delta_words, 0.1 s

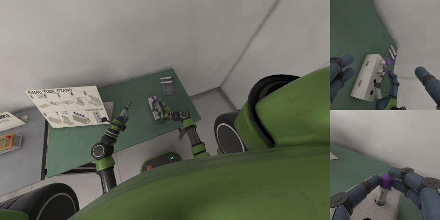R -72 708 415, -65 5 76, 70 -34 63, 13, tips 0 -15 146, 12 13 145, -12 18 147. L -219 606 294, 17 45 88, 42 -84 35, 93, tips 0 56 146, 12 -55 146, -12 -54 147. Base. Camera 832, 0 89 45, 100 0 0

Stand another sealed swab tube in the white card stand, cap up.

R right 6 up 12 near 4 tipnear 1 cw 1 open 7t500496499i500505500m500504499 L tipaway 0 close 1t500501500i500500500m500500500 B500500500
